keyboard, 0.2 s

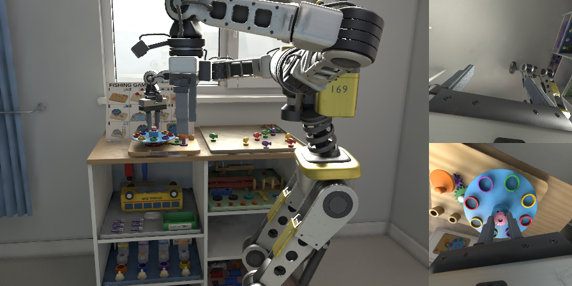R -261 334 1609, 0 100 0, -75 0 -66, 27. L -51 137 711, 0 100 0, 6 0 100, 110. Base. Camera 1197, 0 24 97, 100 -1 0

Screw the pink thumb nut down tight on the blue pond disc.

R> e7 x5
